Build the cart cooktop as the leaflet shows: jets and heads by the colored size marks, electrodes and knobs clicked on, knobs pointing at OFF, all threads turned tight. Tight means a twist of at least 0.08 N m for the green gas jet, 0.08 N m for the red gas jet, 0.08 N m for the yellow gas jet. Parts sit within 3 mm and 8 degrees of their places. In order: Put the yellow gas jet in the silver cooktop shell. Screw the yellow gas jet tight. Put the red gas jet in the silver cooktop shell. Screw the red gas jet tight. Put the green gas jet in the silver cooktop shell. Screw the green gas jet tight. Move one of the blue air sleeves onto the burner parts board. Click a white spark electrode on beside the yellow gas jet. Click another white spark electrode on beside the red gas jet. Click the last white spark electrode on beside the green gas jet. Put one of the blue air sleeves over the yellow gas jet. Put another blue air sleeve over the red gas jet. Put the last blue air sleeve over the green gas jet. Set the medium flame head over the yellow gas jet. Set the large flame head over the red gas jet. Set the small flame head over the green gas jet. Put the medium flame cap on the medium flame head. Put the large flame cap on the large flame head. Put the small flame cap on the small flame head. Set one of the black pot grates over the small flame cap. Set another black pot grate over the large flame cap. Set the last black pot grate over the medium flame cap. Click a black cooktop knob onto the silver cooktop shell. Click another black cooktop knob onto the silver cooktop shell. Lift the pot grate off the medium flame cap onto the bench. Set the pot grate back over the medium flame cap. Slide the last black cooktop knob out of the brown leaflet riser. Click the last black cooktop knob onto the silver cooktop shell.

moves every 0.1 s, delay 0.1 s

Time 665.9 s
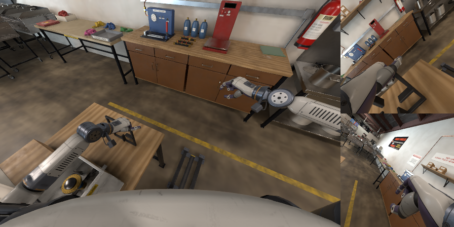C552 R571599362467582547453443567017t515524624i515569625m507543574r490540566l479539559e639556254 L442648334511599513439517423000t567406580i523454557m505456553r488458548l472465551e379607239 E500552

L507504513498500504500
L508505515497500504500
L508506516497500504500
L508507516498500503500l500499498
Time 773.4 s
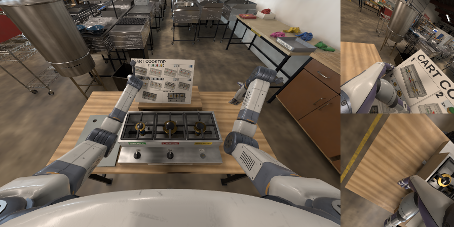C552 R607621384504554584497584446096t515488623i521606624m504607625r488607622l472604602e571611294 L450618424538547580592483466096t515512623i521392623m504394625r487393621l472396602e431609299 E500552

L514500500i500503501
L514500500i500503501
L513500499
L513500499
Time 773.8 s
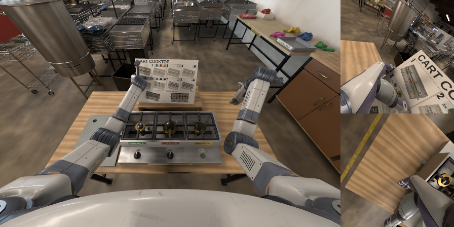C552 R607620384504554584497584446096t515488623i521606624m504607625r488607622l472604602e571611294 L455618424538547579592483466096t515512623i521394624m504394625r487393621l472396602e434609300 E500552

L514500499
L514500500
L513500500e505498502
L513500500i500502500e505498502
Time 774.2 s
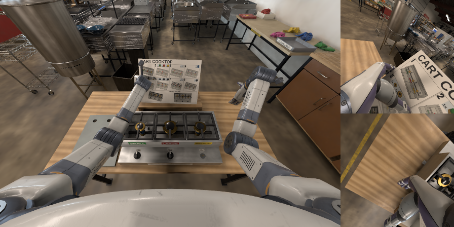C552 R607620384504554584497584446096t515488623i521606624m504607625r488607622l472604602e571611294 L460618423539547579592482466096t515512623i521394624m504394625r487393621l472396602e438609300 E500552

L513500499e506498502
L512500499
L502499496i500502501
L492498493i500505502
